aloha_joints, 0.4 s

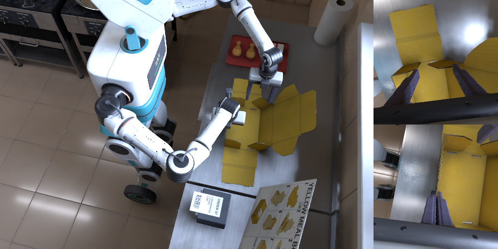R joints 86 29 -96 100 -90 69 -23, 436 -26 904, -1 26 -96, 100 6 1, 3. L joints 108 18 -123 72 -60 70 -43, 544 117 944, -3 -5 -100, 100 5 -3, 84. Torso joints 387. Base. Camera 474 -759 2185, -14 47 -87, 97 25 -2
[1.885, 0.308, -2.154, 1.262, -1.050, 1.215, -0.753, 0.65, 1.500, 0.498, -1.669, 1.753, -1.563, 1.202, -0.396, 0.02, 0.387, 0.000, 0.000, 0.000]

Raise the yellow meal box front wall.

[1.928, 0.366, -2.193, 1.485, -1.123, 1.108, -0.612, 0.56, 1.483, 0.488, -1.683, 1.733, -1.570, 1.195, -0.372, 0.00, 0.385, 0.000, 0.000, 0.000]
